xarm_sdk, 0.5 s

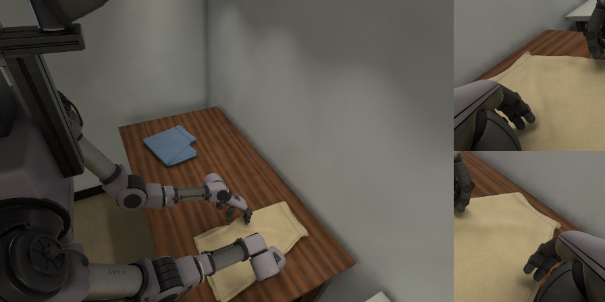R 583 -95 56, -10 18 -98, 94 35 -3, 60, tips 15 9 125, 24 84 126, 5 85 126, -14 84 122, -36 85 109. L 571 112 54, -8 -18 -98, -97 24 3, 60, tips 15 -9 124, 24 -84 125, 5 -85 125, -14 -84 122, -36 -85 109. Base. Camera 221 -475 1015, 33 69 -64, 92 -40 4
right.set_servo_cartesian([582.7, -94.6, 56.0, -178.2, -11.6, 109.9])
right.set_gripper_position(533)
right.move_thumb(14.9, 9.4, 124.5)
right.move_index(23.9, 84.5, 125.6)
right.move_middle(5.0, 84.6, 125.7)
right.move_ring(-14.1, 84.3, 122.0)
right.move_little(-35.9, 84.6, 109.0)
left.set_servo_cartesian([571.1, 112.0, 54.5, 178.1, -11.4, -103.8])
left.set_gripper_position(533)
left.move_thumb(14.6, -9.1, 124.3)
left.move_index(23.9, -84.1, 125.2)
left.move_middle(5.0, -84.6, 125.1)
left.move_ring(-14.1, -84.0, 122.0)
left.move_little(-35.9, -84.5, 109.0)
base.move(0.0, 0.0, 0.0)

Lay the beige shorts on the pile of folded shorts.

right.set_servo_cartesian([582.0, -88.8, 30.9, -180.3, -10.1, 106.8])
right.set_gripper_position(536)
right.move_thumb(15.0, 9.9, 124.5)
right.move_index(23.7, 84.2, 125.6)
right.move_middle(5.0, 84.7, 125.8)
right.move_ring(-14.2, 83.6, 122.0)
right.move_little(-35.7, 84.6, 109.0)
left.set_servo_cartesian([571.8, 106.9, 31.8, 180.0, -9.9, -101.4])
left.set_gripper_position(537)
left.move_thumb(14.7, -8.9, 124.3)
left.move_index(23.8, -84.2, 125.2)
left.move_middle(5.0, -84.4, 125.1)
left.move_ring(-14.0, -84.2, 122.1)
left.move_little(-35.7, -84.5, 109.0)
